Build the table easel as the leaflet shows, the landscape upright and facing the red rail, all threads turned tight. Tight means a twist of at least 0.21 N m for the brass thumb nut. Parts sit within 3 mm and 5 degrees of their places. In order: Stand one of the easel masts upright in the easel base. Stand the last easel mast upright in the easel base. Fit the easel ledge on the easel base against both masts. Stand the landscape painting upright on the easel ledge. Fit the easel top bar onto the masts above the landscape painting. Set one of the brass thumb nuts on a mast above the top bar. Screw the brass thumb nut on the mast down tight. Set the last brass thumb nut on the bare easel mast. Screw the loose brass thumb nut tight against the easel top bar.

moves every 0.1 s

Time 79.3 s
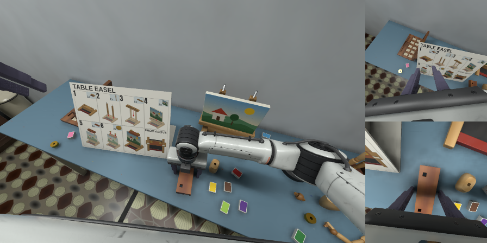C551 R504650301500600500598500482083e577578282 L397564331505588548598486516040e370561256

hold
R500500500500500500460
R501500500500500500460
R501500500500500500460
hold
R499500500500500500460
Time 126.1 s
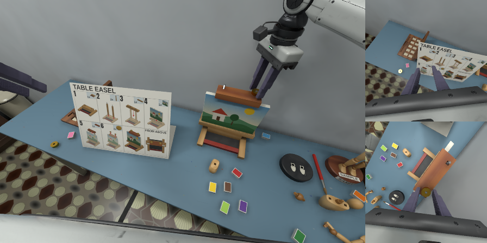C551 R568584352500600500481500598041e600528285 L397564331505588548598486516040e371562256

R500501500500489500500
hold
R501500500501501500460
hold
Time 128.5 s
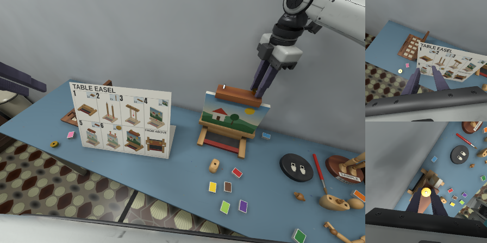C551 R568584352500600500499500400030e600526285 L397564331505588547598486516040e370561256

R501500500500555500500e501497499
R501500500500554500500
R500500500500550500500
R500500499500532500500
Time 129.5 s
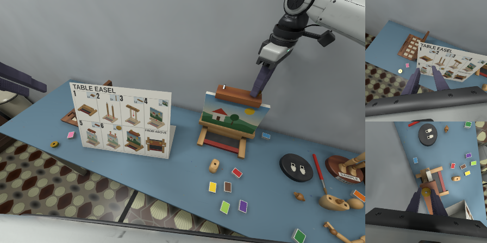C551 R568584352500600500427500432030e601526285 L397564331505588548598486516040e371562256

hold
hold
hold
R500500500500496500500
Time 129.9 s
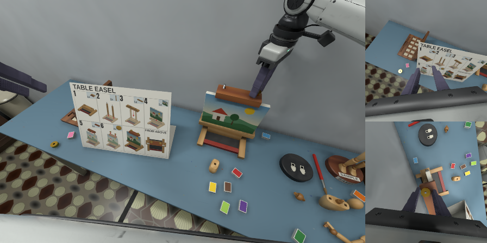C551 R568584352500600500428500431041e601526285 L397564331505588548598486516040e371562256

R500500500500477500500
R500500500500458500500e499499501
R500500500500449500500
R500499500500447500500
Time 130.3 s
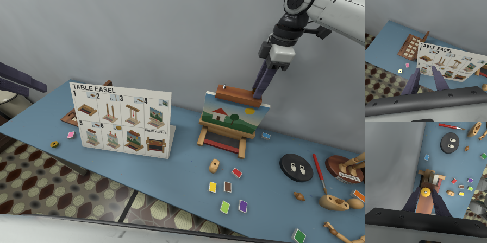C551 R568584352500600500483500401041e601526285 L397564331505588548598486516040e371562256

R500500500500447500500
R500500500500447500500e499498501
R500500500500447500500
R500500500500447500500
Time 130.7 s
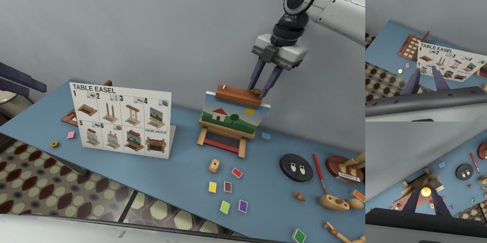C551 R568584352500600500560500420041e601527285 L397564331505588548598486516040e371562256

R500500500500447500500
R500500500500447500500e499498501
R500500500500447500500
R500500500500447500500
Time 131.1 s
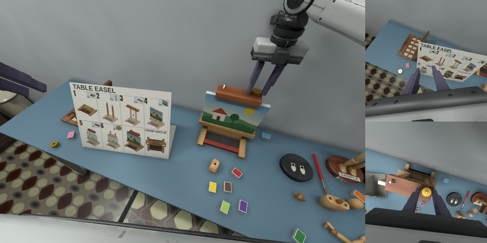C551 R568584352500600500599500489041e601527285 L397564331505588548598486516040e371562256

R500500500500448500500
R500500500500448500500e500500500
R500500500500447500500
R500500500500447500500
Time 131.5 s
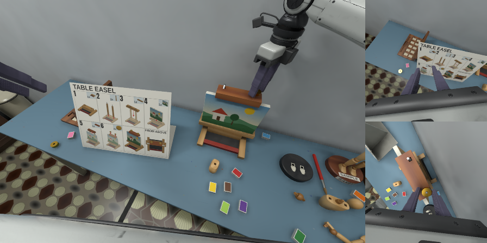C551 R568584352500600500577500564041e601527285 L397564331505588548598486516040e371562256

R500500500500447500500e499498501
R500500500500451500500
R500499500500470500500
R500500500500489500500
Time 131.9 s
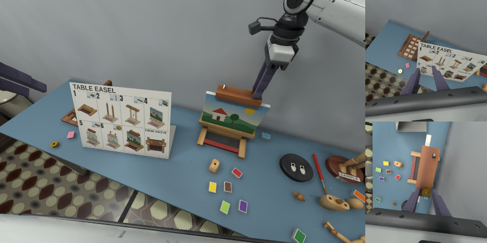C551 R568584352500600500529500596041e600527285 L397564331505588548598486516040e371562256

hold
R500501500500500500460
hold
hold
hold
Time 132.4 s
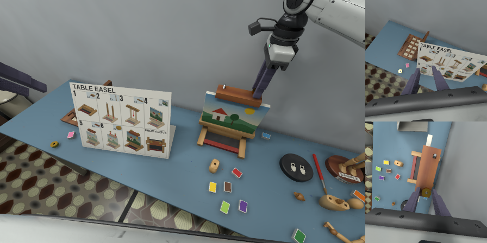C551 R568584352500600500528500596040e600527285 L397564331505588548598486516040e371562256

hold
hold
R500500500500504500500
R500500500500522500500
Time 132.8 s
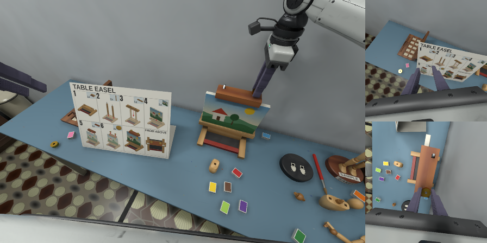C551 R568584352500600500531500595030e600527285 L397564331505588548598486516040e371562256

R500500500500540500500
R500500500500548500500e500497500
R500500500500550500500
R500500500500550500500
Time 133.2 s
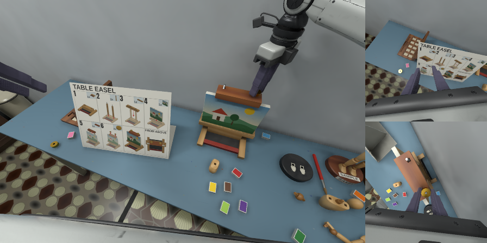C551 R568584353500600500589500546030e601527285 L397564331505588548598486516040e371562256

R500500500500550500500
R500500500500550499500e500499499
R500500500500550499500
R500500500500550500500
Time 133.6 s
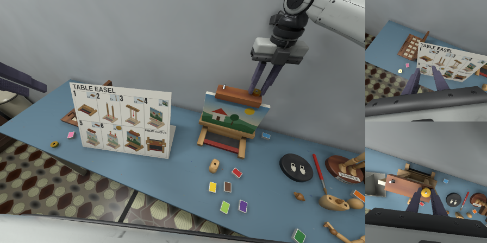C551 R568584353500600500596500471030e601527285 L397564331505588547598486516040e371562256

R500500500500550500500e500498500
R500500499500550500500
R500500499500550500500
R500501500499550500500e498498501
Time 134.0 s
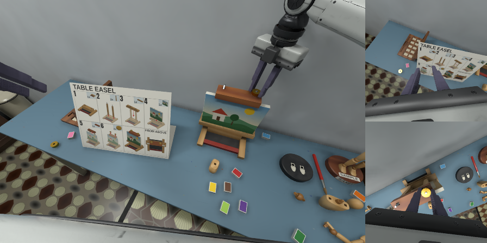C551 R569584352500600500549501413030e601527285 L397564331505588548598486516040e371562256

R499501500499550500500
R499501500500550500500
R499501500500547500500
R499501500499529500500
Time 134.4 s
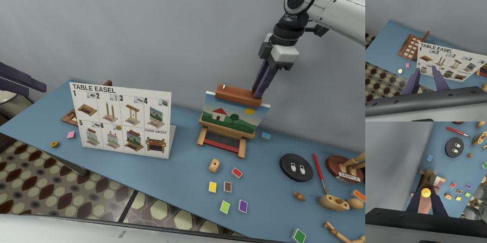C551 R568584352500600500483500402031e601527285 L397564331505588548598486516040e370561256

R499501500499511500500
hold
hold
R500501500500502500517
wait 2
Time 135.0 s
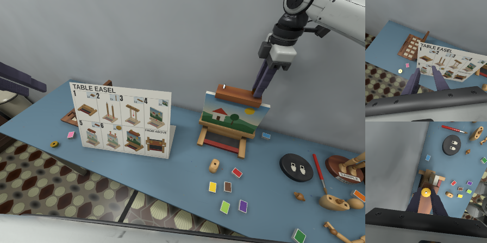C551 R568584352500600500479500402031e600527285 L397564331505588548598486516040e370561256

hold
hold
hold
hold
hold
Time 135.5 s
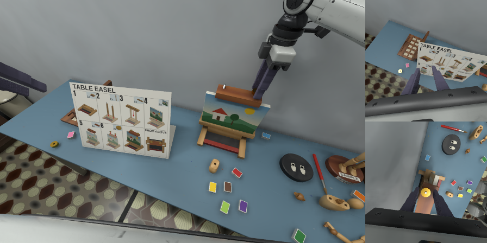C551 R568584352500600500478500403048e600527285 L397564331505588548598486516040e370561256

R500496500 L498504500499498499513e499500497
R500490500 L495509501498496498500e498500493
R499483499 L491516501497493497500e497500489
R499478497 L488522501496489495500e496500487
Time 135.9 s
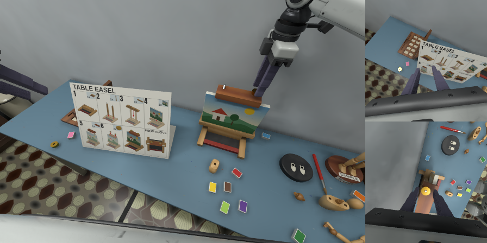C551 R568580352500600500478500403048e600525285 L395568332505589545596483522040e370562253

R499476489 L485527502495486494500e495498485
R499475481 L483530503494485494500e494495484
R498479475e515489487 L483532503494484494500e494492485
R498484473e516491487 L483532503494483494500e497496490
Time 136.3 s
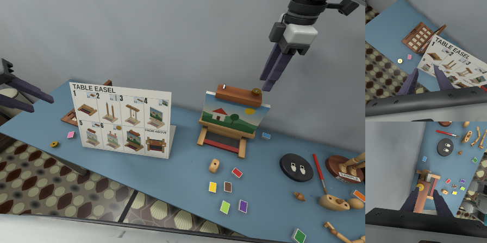C551 R568570345500600500478500403048e604520281 L388581333504592538586478545053e367559247

R498490478 L482532503494483494500e500502495
R498495485 L482532503494483495500e502506499
R499498492 L482532503494483495500
L481531502494483496500
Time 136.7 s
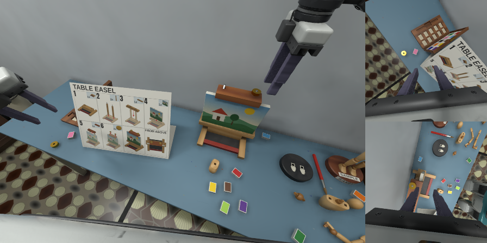C551 R567567337500600500478500403048e608519278 L380596334503595530569476568053e368561246

L480531502494483496500
L479530503495483496500
L479530503495483497500
L480530502494483497500
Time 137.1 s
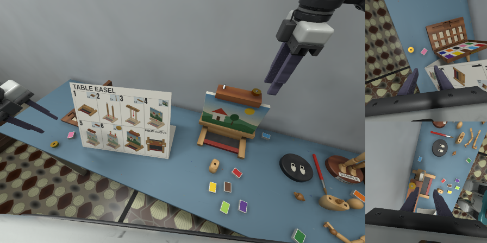C551 R567567337500600500478500403048e608519278 L371609335503598521547480586053e369564249

L480530502494483498500
L479530502494482498500
L478529502494482498500
L478527502495483499500
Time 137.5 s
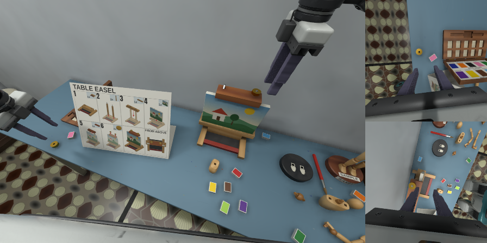C551 R567567337500600500478500403048e608519278 L361623336502599512521488597053e373567255

L478526502495483500500
L477525502495482500500
L478524501495483500500
L481524501495486501500
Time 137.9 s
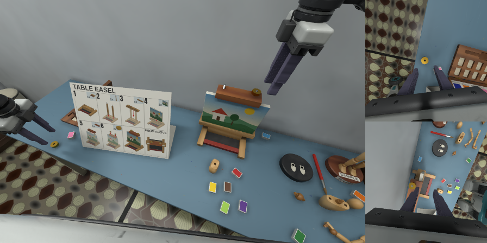C551 R567567337500600500478500403048e608519278 L352633337501600505498495600053e378569264

L485523501497490501500
L490520501498493501500
L494515500499496501500
L498510500
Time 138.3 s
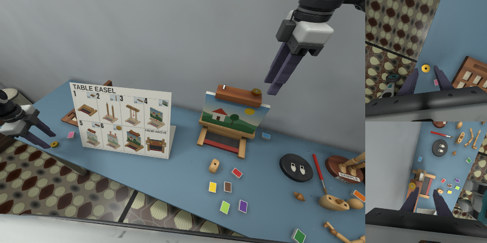C551 R567567337500600500478500403048e608519278 L347642337501600500483500599053e382569271

L499505500
L500502500
hold
hold
L500503500
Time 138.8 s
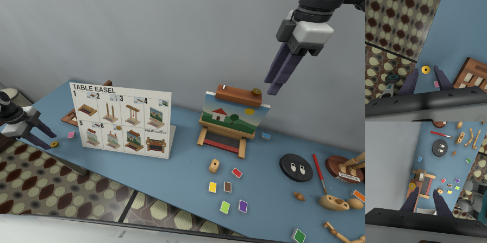C551 R567567337500600500478500403048e608519278 L347644337500600500483500599053e382569271

L500508499
L501511499
L501512499
L500510500
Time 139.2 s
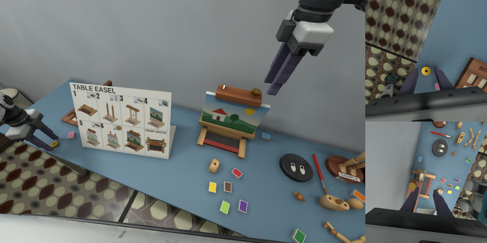C551 R567567337500600500478500403048e608519278 L347648337500600500483500599053e383571272

L500507501
L500504500
hold
hold
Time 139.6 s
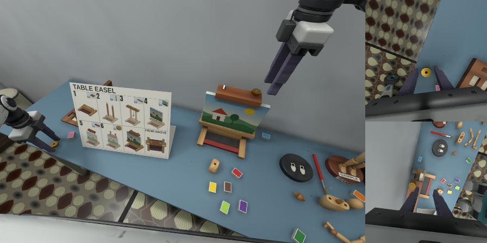C551 R567567337500600500478500403048e608519278 L347651337500600500483500599053e384571273

L500500500500500500460
L500500500500500500460
L500500500500500500460
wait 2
L500500500500500500464
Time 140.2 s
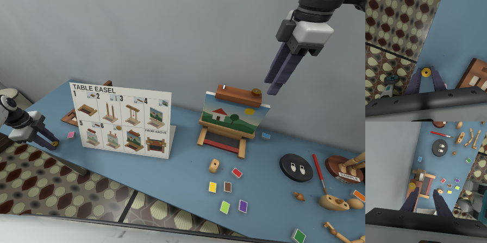C551 R567567337500600500478500403048e608519278 L347651337500600500483500599031e384571273

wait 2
L500499500
L500494500
L500487500
L500479500
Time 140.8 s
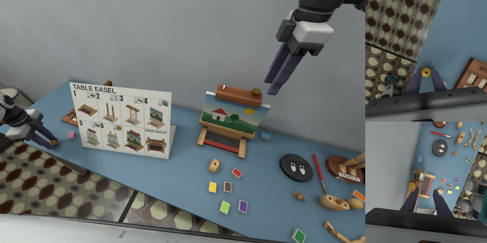C551 R567567337500600500478500403048e608519278 L347647337500600500483500599031e383571272

L500474500
L500478500
L500485500
L500492500
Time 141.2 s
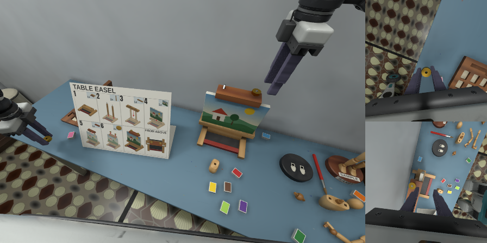C551 R567567337500600500478500403048e608519278 L347639337500600500483500599031e381569270

L500497500
hold
hold
L506497498500502500500
L513494496500504500500
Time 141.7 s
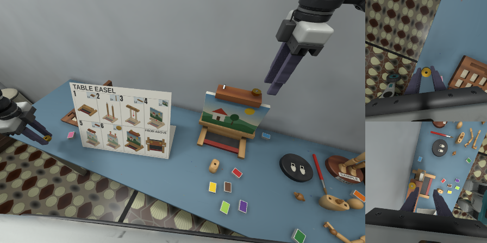C551 R567567337500600500478500403048e608519278 L347638337500600500483500599031e380569269

L522489492500506500500
L531484489500509499500
L540480487500512499500
L546477486500514499500
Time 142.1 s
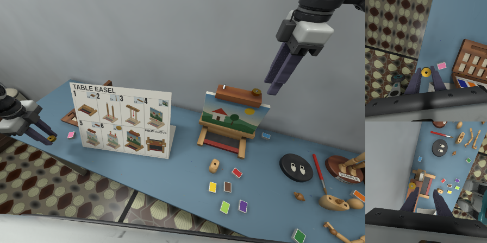C551 R567567337500600500478500403048e608519278 L361631332499600501498499600031e376571258

L549475486499514499500
L548473488499514499500e491490491
L547472491499514499500e487477496
L548471492499514499500e487471502
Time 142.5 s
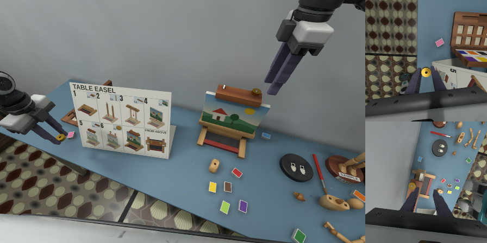C551 R567567337500600500478500403048e608519278 L382620327499600500520500598031e372567253

L548470494500514499500e491474507
L547470494500514499500e495479511
L546469495500514498500e500483517
L546468496499513498500e504487522
